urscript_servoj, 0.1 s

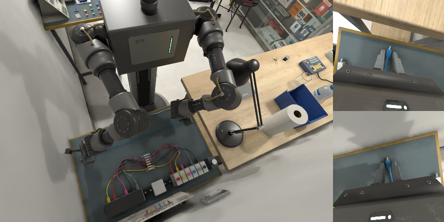R joints 88 -16 135 110 21 -15 95, 416 -470 17, 2 -42 -91, -100 -7 1, 19. L joints 88 -4 -134 108 -71 -4 115, 374 170 17, -3 42 -91, 100 7 0, 20. Torso joints 833. Base. Camera 645 -186 1020, -33 22 -92, 32 94 11
servoj([1.5368, -0.2785, 2.3530, 1.9189, 0.3648, -0.2600, 1.6516]) # right
rq_move(211) # right
servoj([1.5375, -0.0754, -2.3420, 1.8792, -1.2421, -0.0737, 2.0045]) # left
rq_move(208) # left
set_torso([0.833])
set_base([0.000, 0.000, 0.0000])

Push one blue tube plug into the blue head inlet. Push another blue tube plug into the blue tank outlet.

servoj([1.5364, -0.2797, 2.3537, 1.9247, 0.3652, -0.2704, 1.6489]) # right
rq_move(255) # right
servoj([1.5374, -0.0759, -2.3418, 1.8782, -1.2422, -0.0733, 2.0042]) # left
rq_move(255) # left
set_base([0.000, 0.000, 0.0006])
